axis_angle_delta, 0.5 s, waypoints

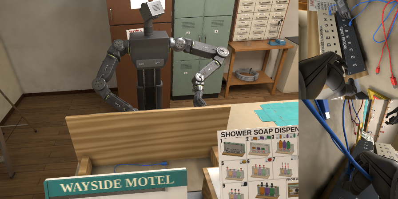R 591 -39 70, 78 3 -62, -5 100 -1, 5, tips 15 26 91, 15 49 92, 5 39 53, -8 37 46, -18 35 42. L 471 302 188, 56 47 -68, -64 77 0, 16, tips 14 -19 91, 14 -60 91, 5 -37 63, -8 -34 55, -18 -33 50. Base. Camera 1600 -89 1019, -84 4 -54, 7 100 -4

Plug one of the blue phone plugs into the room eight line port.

right position: 0.8 0.0 0.0; rotation: -0.08 -0.88 0.47 0.9; gripper: 0.0; thumb: 0.0 1.1 -0.5; index: 0.2 -1.0 -0.7; middle: 0.0 0.0 0.0; ring: 0.0 0.0 0.0; little: 0.0 0.0 0.0
left position: 0.0 0.0 0.0; gripper: 1.6; thumb: 0.0 0.0 0.0; index: 0.0 -0.1 0.0; middle: 0.0 0.0 0.0; ring: 0.0 0.0 0.0; little: 0.0 0.0 0.0
base: 0.0 0.0 0.0
